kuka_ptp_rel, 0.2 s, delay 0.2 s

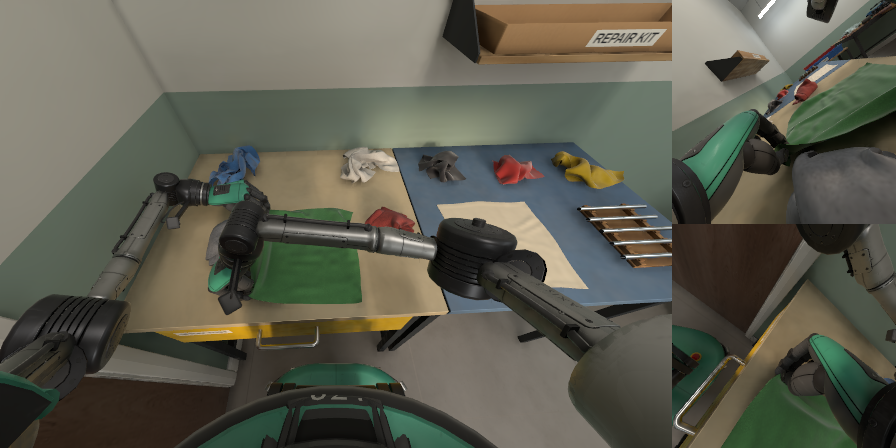R joints 63 0 -84 91 60 -73 -8, 306 191 819, 2 -24 -97, -9 97 -24, 0, tips 12 54 119, 21 54 125, 3 56 126, -13 48 122, -28 50 110. L joints 36 29 -13 59 101 -85 -90, 535 209 815, 7 -53 -85, -14 83 -53, 0, tips 11 -48 121, 17 -58 126, 4 -57 126, -12 -49 122, -28 -51 109. Torso joints 255. Base. Head 0 46. Camera 128 1 1300, 61 0 -79, 0 -100 0

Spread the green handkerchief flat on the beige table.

R: PTP_REL {A1 -0.27, A2 0.37, A3 -0.17, A4 0.10, A5 -0.19, A6 0.29, A7 -0.18}
L: PTP_REL {A1 -0.17, A2 -0.23, A3 -0.06, A4 -0.12, A5 -0.12, A6 0.21, A7 -0.26}
L: GRIP(0.1)
